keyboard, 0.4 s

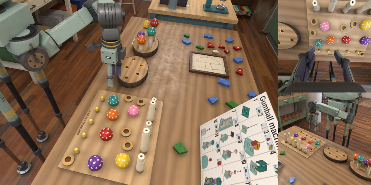R -80 478 554, -1 100 0, -18 0 -98, 60. Base. Camera 689, 3 71 70, 100 -5 0

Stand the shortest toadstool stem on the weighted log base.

> d81 f34 w3 e1 x24
